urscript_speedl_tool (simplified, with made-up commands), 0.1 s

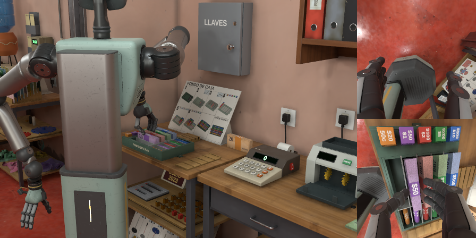R -158 621 2065, 20 97 16, 74 -25 62, 29, tips 0 -24 145, 23 22 146, 0 22 146, -23 23 146. L -638 945 1768, 0 100 0, 39 0 92, 126, tips 0 76 145, 23 -74 147, 0 -74 147, -23 -74 147. Base. Camera 1518, 0 26 96, 100 0 0

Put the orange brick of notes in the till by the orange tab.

right: speedl(in_tool([-0.147, 0.167, -0.009, -0.01, -0.11, 0.46]), a=5)
right: rq_move(192)
right: set_thumb([0.000, 0.000, 0.000])
right: set_index([0.000, 0.000, 0.000])
right: set_middle([0.000, 0.000, 0.000])
right: set_ring([0.000, 0.000, 0.000])
left: speedl(in_tool([0.000, 0.000, 0.000, 0.00, 0.00, 0.00]), a=5)
left: rq_move(0)
left: set_thumb([0.000, 0.000, 0.000])
left: set_index([0.000, 0.000, 0.000])
left: set_middle([0.000, 0.000, 0.000])
left: set_ring([0.000, 0.000, 0.000])
set_base([0.000, 0.000, 0.00])
